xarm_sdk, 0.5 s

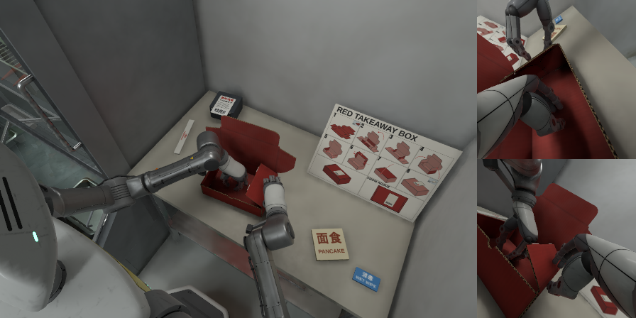R 598 -106 890, 44 27 -86, 74 43 51, 37, tips 14 25 134, 24 79 135, 6 77 134, -11 80 131. L 590 43 821, -4 13 -99, -30 94 13, 20, tips 16 -32 134, 25 -67 136, 6 -70 135, -12 -70 132. Base. Camera 120 -300 1827, 48 32 -82, 53 -85 -2
right.set_servo_cartesian([598.4, -106.3, 889.6, 149.0, -0.6, 120.6])
right.set_gripper_position(307)
right.move_thumb(14.3, 24.6, 133.7)
right.move_index(23.7, 79.2, 135.0)
right.move_middle(6.4, 77.2, 134.4)
right.move_ring(-11.1, 80.4, 131.0)
left.set_servo_cartesian([589.8, 42.8, 820.9, 172.3, 0.3, -162.1])
left.set_gripper_position(163)
left.move_thumb(15.5, -32.0, 134.1)
left.move_index(24.7, -66.5, 135.7)
left.move_middle(6.3, -69.8, 135.4)
left.move_ring(-11.7, -69.8, 131.5)
base.move(0.0, 0.0, 0.0)

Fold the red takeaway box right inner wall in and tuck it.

right.set_servo_cartesian([606.3, -96.7, 881.4, 158.1, -2.6, 137.8])
right.set_gripper_position(310)
right.move_thumb(14.1, 24.1, 133.8)
right.move_index(24.7, 78.2, 135.1)
right.move_middle(6.4, 78.6, 135.0)
right.move_ring(-11.1, 76.8, 130.9)
left.set_servo_cartesian([586.4, 46.1, 806.7, 171.1, -0.2, -162.3])
left.set_gripper_position(253)
left.move_thumb(15.9, -32.0, 134.1)
left.move_index(28.8, -88.3, 138.0)
left.move_middle(6.4, -69.4, 135.6)
base.move(0.0, 0.1, 0.0)
